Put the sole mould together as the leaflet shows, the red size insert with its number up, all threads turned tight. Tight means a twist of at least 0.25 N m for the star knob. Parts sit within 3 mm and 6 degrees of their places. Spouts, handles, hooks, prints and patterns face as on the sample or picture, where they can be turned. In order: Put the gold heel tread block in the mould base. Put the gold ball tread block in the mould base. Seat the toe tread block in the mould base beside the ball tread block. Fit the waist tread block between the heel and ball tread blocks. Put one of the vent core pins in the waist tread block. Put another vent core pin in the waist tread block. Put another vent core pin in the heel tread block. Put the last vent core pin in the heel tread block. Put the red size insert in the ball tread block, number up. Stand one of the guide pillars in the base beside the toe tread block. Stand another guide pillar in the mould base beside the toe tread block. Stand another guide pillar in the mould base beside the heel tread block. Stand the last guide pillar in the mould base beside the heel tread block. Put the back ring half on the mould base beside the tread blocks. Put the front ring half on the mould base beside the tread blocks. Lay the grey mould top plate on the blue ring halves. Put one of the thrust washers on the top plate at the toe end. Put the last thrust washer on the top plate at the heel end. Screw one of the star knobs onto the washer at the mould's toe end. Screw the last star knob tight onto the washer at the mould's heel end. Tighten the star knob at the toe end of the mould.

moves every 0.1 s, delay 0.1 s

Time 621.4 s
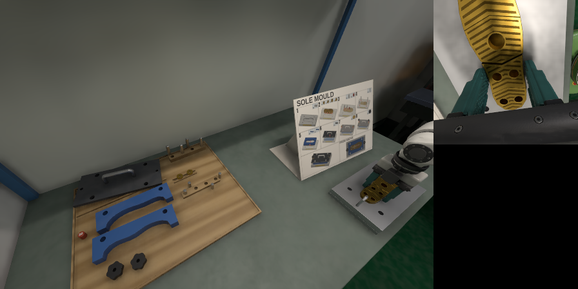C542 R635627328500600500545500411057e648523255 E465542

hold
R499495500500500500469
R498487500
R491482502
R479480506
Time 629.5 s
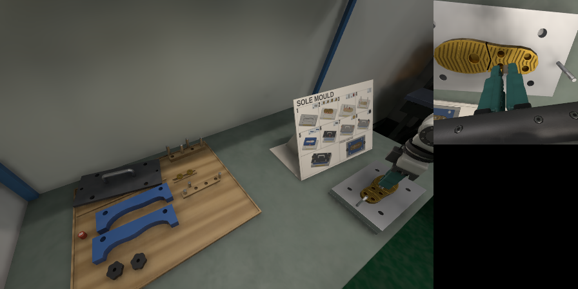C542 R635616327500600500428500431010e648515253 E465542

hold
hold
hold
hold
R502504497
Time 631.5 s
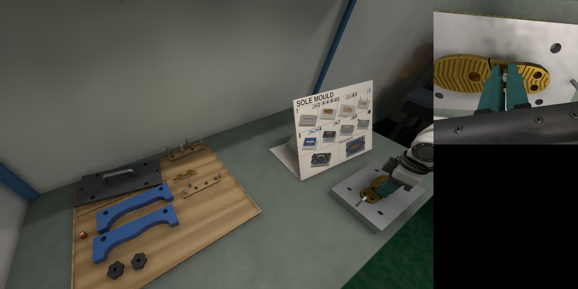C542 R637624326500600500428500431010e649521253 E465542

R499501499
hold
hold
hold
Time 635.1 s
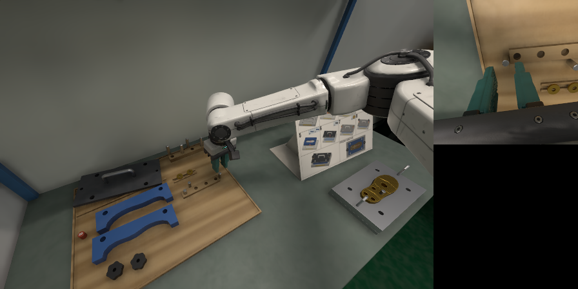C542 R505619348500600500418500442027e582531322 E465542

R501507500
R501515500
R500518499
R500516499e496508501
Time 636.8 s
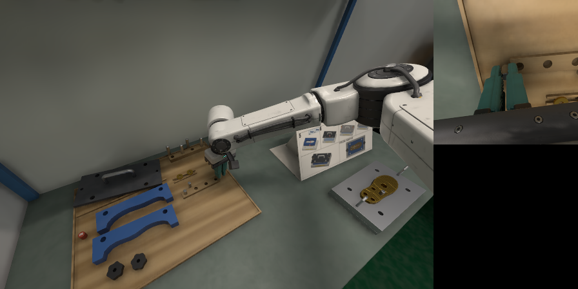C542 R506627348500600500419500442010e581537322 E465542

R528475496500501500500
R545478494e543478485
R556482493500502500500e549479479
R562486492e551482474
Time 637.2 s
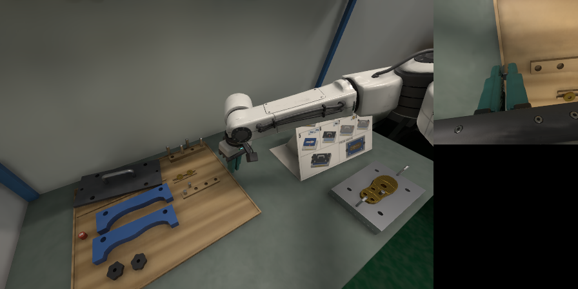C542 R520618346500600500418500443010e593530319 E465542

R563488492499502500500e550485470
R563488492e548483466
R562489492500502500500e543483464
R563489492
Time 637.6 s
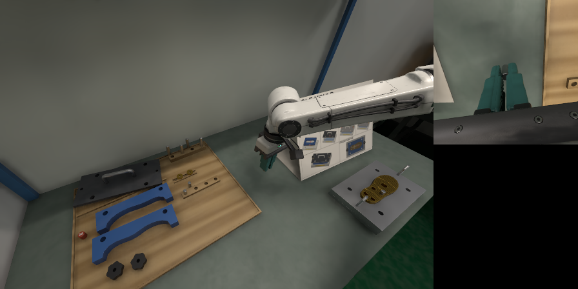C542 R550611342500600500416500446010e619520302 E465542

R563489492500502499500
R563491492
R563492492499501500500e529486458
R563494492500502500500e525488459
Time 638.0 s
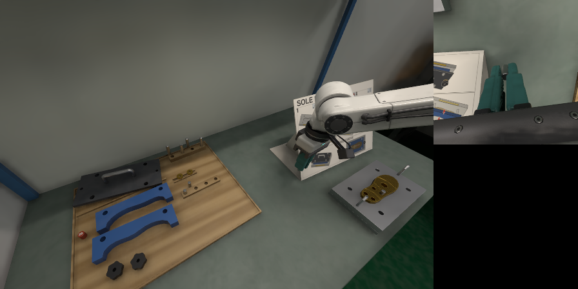C542 R574607339500600500415500447010e631516288 E465542

R563497492e522493460
R564502492500502500500e518498464
R564507492
R562512492500502499500
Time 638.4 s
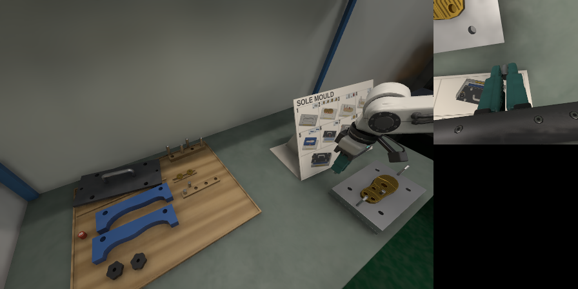C542 R602607336499600500414500450010e641512271 E465542

R560516492500502499500
R554517494e508510482
R545516494500501500500
R531512496
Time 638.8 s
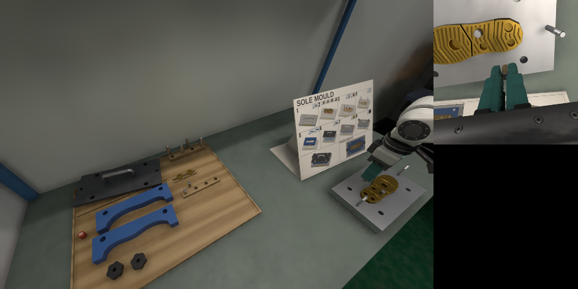C542 R626614333500600500413500451010e646516259 E465542

R519508497
R509504499
hold
hold
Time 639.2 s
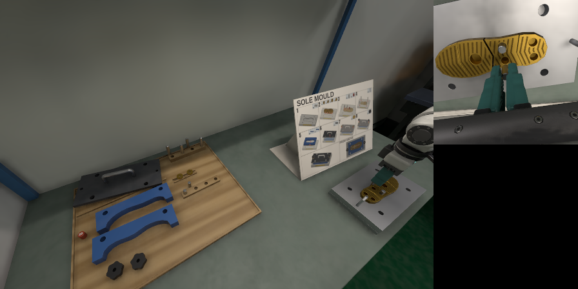C542 R634617332500600500412500452010e648519256 E465542

R499499500
hold
hold
hold
R499499500
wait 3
R501504497
R503508495
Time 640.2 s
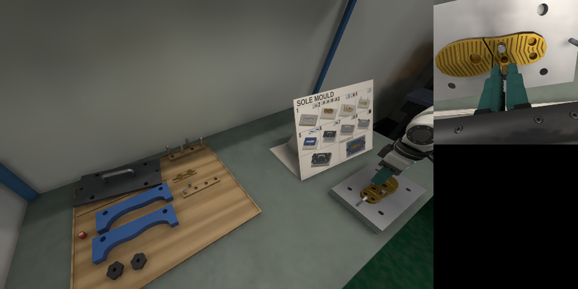C542 R633617332500600500413500452010e648519257 E465542

R503509496
R501507499
R500508500
R500511499
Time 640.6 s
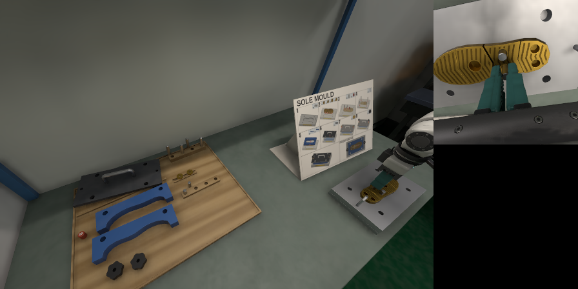C542 R634621331500600500412500452010e648522256 E465542

R500513499
R499515499
R499516499e499508506
R499517499
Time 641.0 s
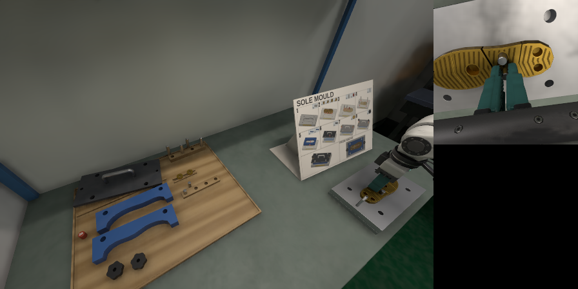C542 R634624331500600500413500452010e648524256 E465542

R500518499
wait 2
R499510499
R499502499500501500511
R499501499
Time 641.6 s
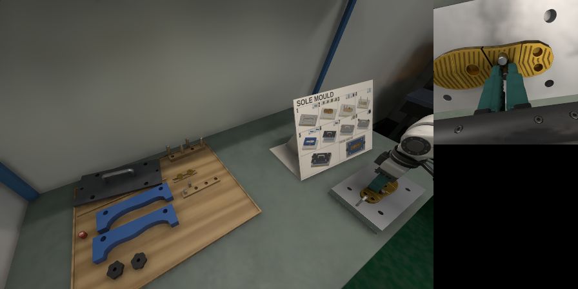C542 R634623331500600500413500452010e648523257 E465542

hold
hold
R500500500
hold
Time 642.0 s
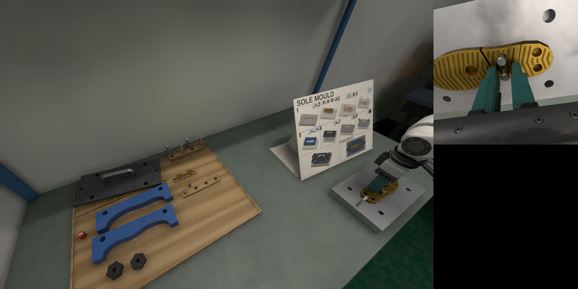C542 R634624331500600500412500452021e648523256 E465542

R500498500500500500506
R500491500
R497484500
R485482500
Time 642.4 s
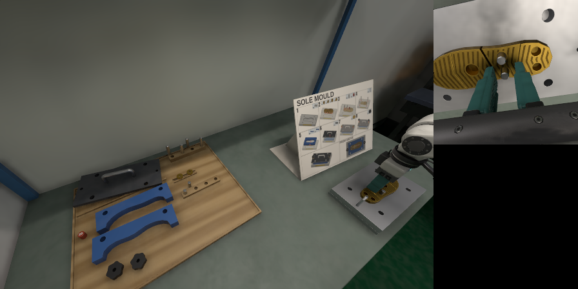C542 R634622331500600500412500452027e648522256 E465542

R470484500
R454489500500501500500e495489512
R443495500500502500500e493492519
R437499500500502500500
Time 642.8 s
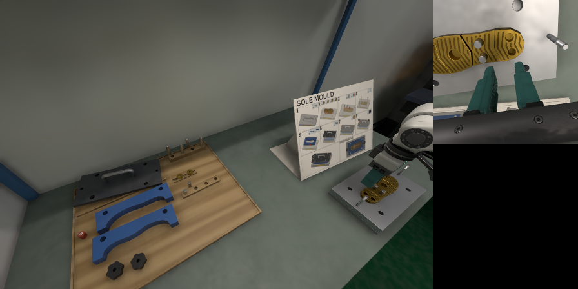C542 R622616331500600500412500453027e647518258 E465542

R436501499500502501500
R436501499500502501500
R436502500e485508535
R435502500500501500500e480508540
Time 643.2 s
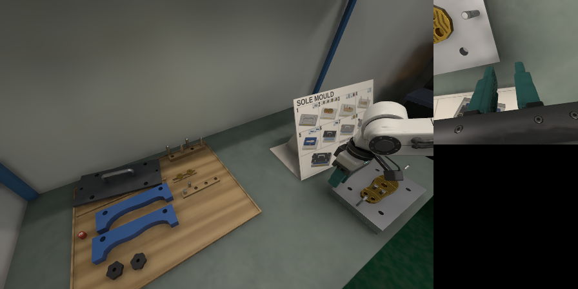C542 R595615330500600500410500456027e643519269 E465542

R436502499500502500500e476511542
R436501499e473514542
R436501500500502501500e471514541
R436502500e465512542
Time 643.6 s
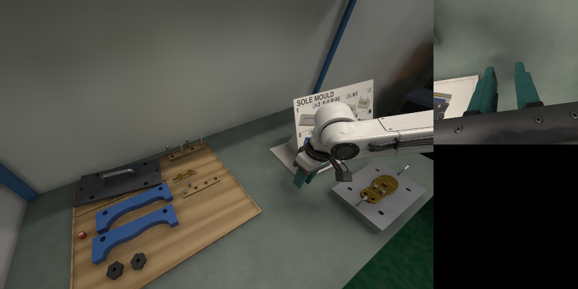C542 R564616330500600500409500458027e630525292 E465542

R436502500500502500500
R436501499
R436501499500501500500
R436501500500502501500e450512534
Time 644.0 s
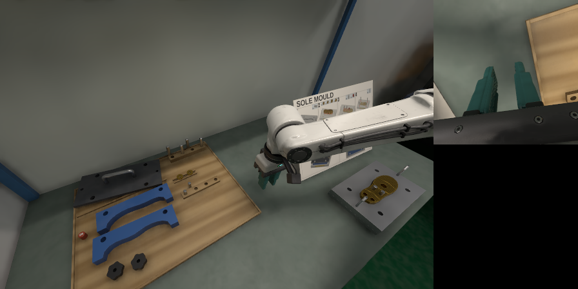C542 R539618330500600500408501460027e616530305 E465542

R436502500e447509530
R436501499500501500500
R436500499500502500500
R436501500
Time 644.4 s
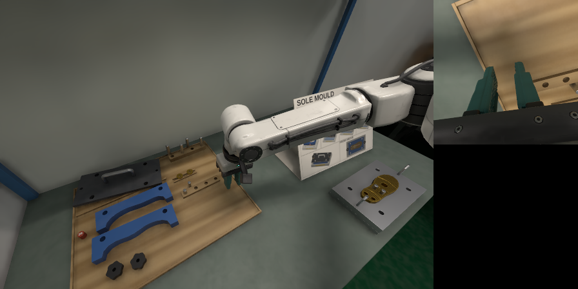C542 R512617330500600500408500462027e593533318 E465542

R438502500500501501500e441509513
R444501500500501501500e448506508
R453500499501502501500e457505504
R468501499e468503502
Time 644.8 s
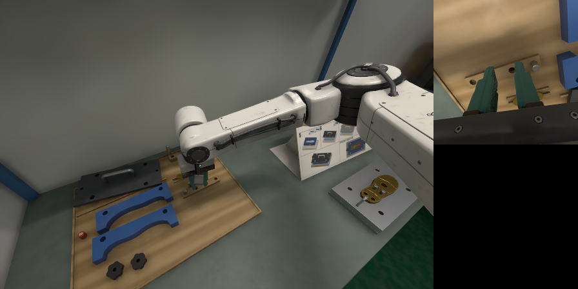C542 R485619330500600499407500464027e568538324 E465542

R481500500
R492499501500500500500
hold
R500500500
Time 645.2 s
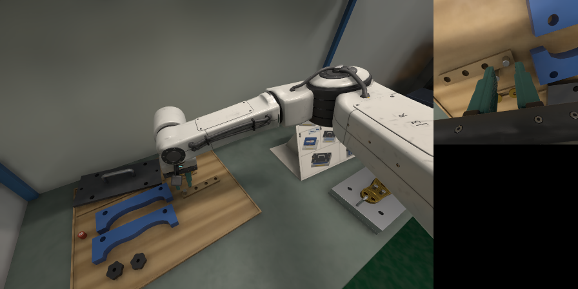C542 R475619330500600500406500465027e559538325 E465542

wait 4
R501500500
hold
hold
hold
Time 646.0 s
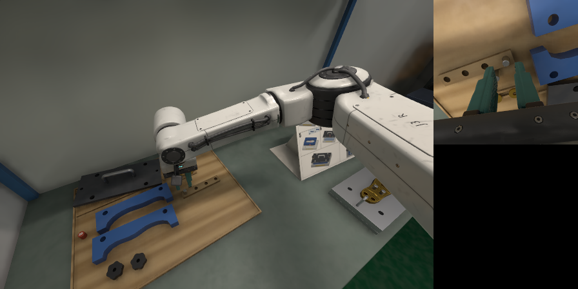C542 R476619330500600500406500465027e559539325 E465542

R500507500
R500514500
R500517499
R500516499
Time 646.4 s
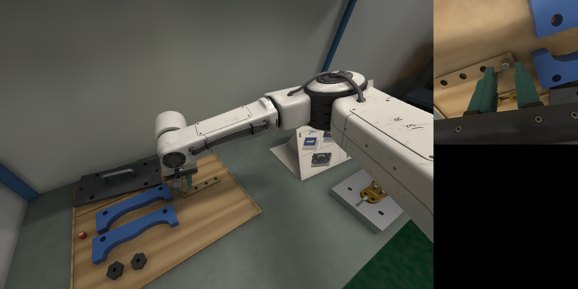C542 R476623330500600500406500465027e559541325 E465542

R500514500
R501512500500500500473
hold
R500502500
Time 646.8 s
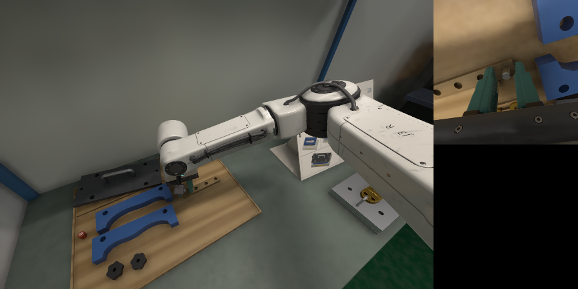C542 R476629329500600500406500465027e558545324 E465542

hold
hold
hold
hold
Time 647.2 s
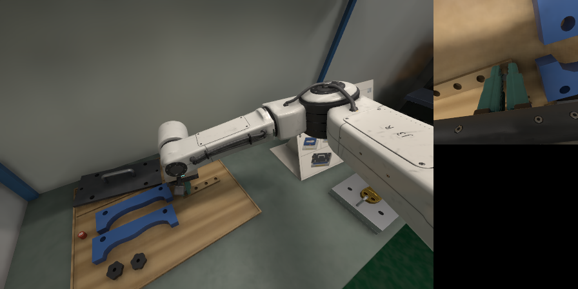C542 R476629330500600500406500465010e558545324 E465542

hold
R500498500
R500491500
R503484500e503487502
R513481499
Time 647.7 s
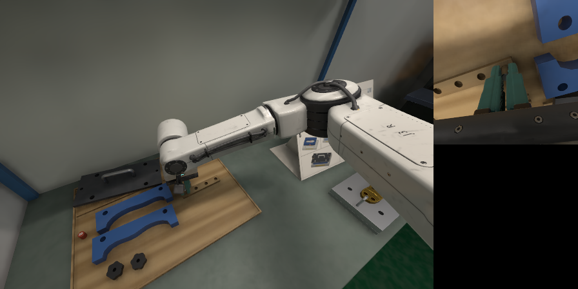C542 R476626330500600500406500465010e558545324 E465542

R526482498500501500500
R542486498
R555491498500501500500
R561495498499502500500e558489489
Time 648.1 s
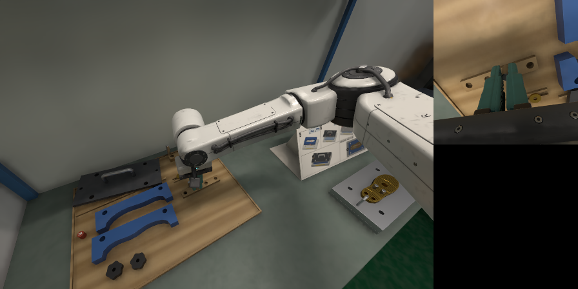C542 R489619329500600501406500466010e569538324 E465542

R562497497e557487485
R563497499500501499500
R563496501500501500500
R563495502500502500500
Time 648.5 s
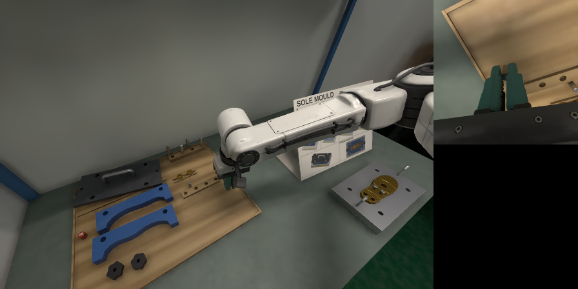C542 R516618329500600500405500468010e595535318 E465542

R562495503e550485469
R562495503500501499500
R562494504499501499500
R562494504499502500500
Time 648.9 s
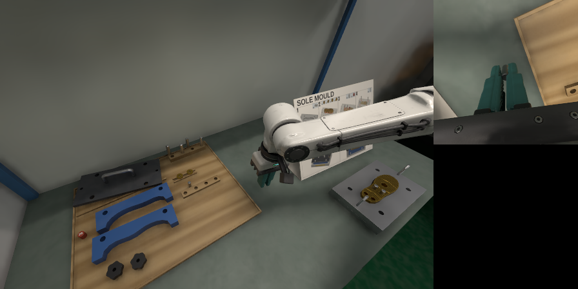C542 R543616330500600500405500470010e617529304 E465542

R562494504e536484460
R562494504500501499500e531483461
R562493503500501499500e528484460
R562494501500502500500e524488460
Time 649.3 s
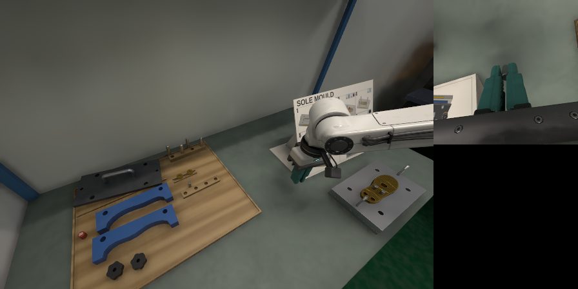C542 R570614332500600500404500472010e633523287 E465542

R563494499e522487458
R562495495500501500500e518488460
R562494492500502499500
R560496488
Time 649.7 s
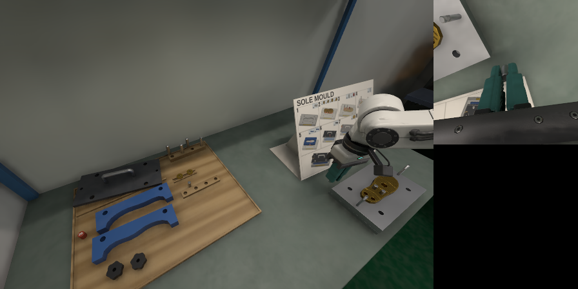C542 R600611330500600500403500474010e644517265 E465542

R559499485
R553504483500501500500e509498466
R545510485500502500500e506501475
R529514490e504507486
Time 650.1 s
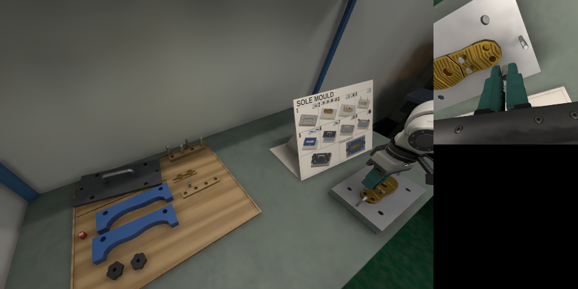C542 R621612324499600500403499476010e648516253 E465542

R514515495
R504510498
hold
R500500500
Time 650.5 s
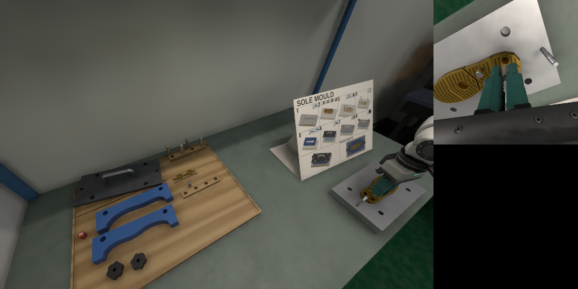C542 R627617322500600500403500476010e649519249 E465542

hold
R500500500
R500503498
R500507495
R500508496
R500507498
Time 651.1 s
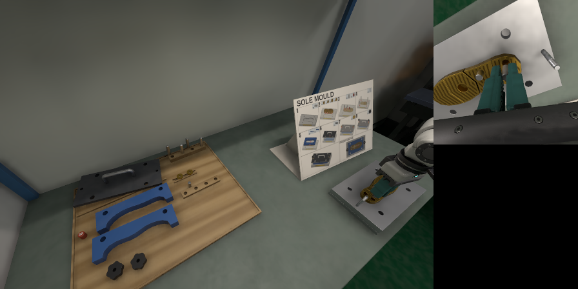C542 R627619321500600500403500476010e650520248 E465542

R500509500
R500511500
R500512500
R500514500
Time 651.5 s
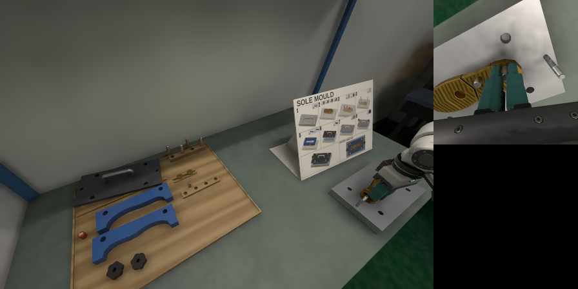C542 R627622321500600500403500476010e650523249 E465542

R500515500
R500517499
hold
hold
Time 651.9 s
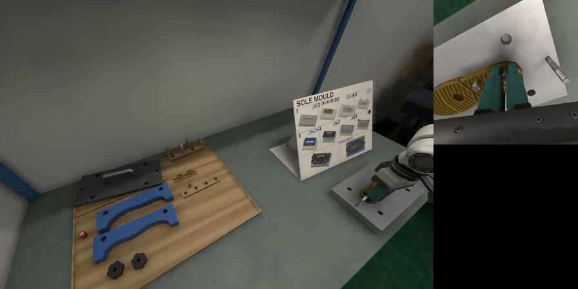C542 R627624321500600500403500476010e650524249 E465542

R500509499
R500502499500500500511e499498502
R500500499
hold
R500500500
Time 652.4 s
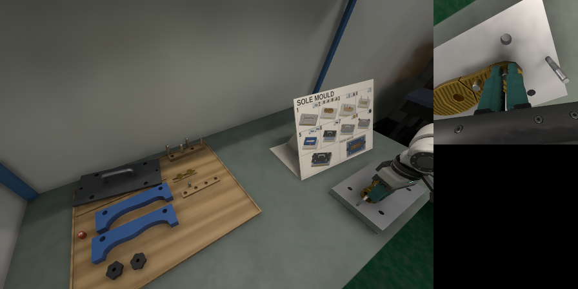C542 R627623321500600500403500476013e650522249 E465542

R500498500500500500506
R499492500
R497485502
R488482508
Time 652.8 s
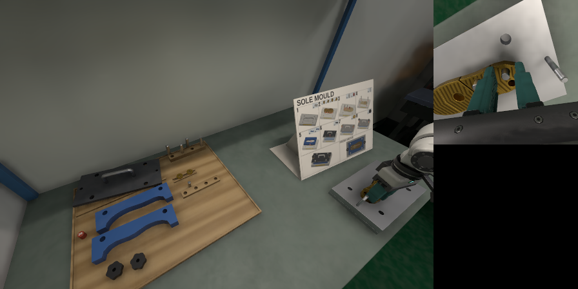C542 R627622321500600500403500476027e650522249 E465542

R477483516
R464489525
R454494532e488501543
R448498534e484504549
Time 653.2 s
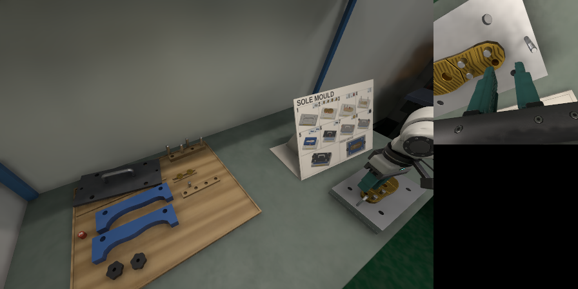C542 R618615327500600500403500476027e648519256 E465542

R446499532e482507547
R443500525e480508544
R440500519e477507543
R439499512500499500500e476505539
